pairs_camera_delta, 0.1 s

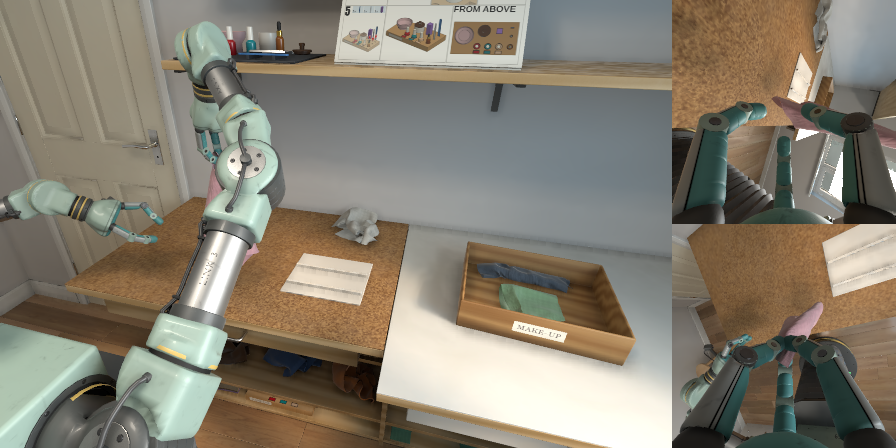R -263 -156 836, -12 64 76, 41 73 -55, 0, tips 0 -6 149, 6 3 148, -9 7 149. L -481 22 974, 81 36 47, 30 -93 19, 46, tips 0 31 147, 27 -16 147, -27 -16 147. Base. Camera 666, 1 -88 -47

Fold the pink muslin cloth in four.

R: position x=+0 y=-1 z=+2 rotation rx=-0.9 ry=+7.5 rz=+7.3 grip=+8 thumb thumb_x=+0 thumb_y=+16 thumb_z=-9 index index_x=-17 index_y=-10 index_z=-12 middle middle_x=+20 middle_y=-13 middle_z=-12 | L: position x=+4 y=+3 z=+0 rotation rx=-0.1 ry=+0.4 rz=+0.2 grip=+1 thumb thumb_x=+0 thumb_y=+0 thumb_z=+0 index index_x=+0 index_y=+0 index_z=+0 middle middle_x=+0 middle_y=+0 middle_z=+0 | base forward=+0 left=+0 turn_left=+0.0
